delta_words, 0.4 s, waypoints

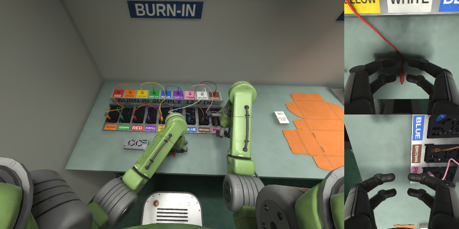R 235 597 324, 0 100 0, 3 0 100, 23, tips 19 -19 131, 18 20 130, -18 20 131, -18 -19 131. L 13 707 270, -1 100 0, 100 1 -7, 20, tips 19 18 131, 18 -18 130, -18 -18 130, -18 18 131. Base. Camera 719, 0 82 57, 100 0 0

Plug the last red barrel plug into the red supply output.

R right 0 open 1t500500500i500500500m500500500r500500500 L right 2 down 15 near 4 tipaway 0 open 1t500500500i500500500m500499500r500500500 B500500500
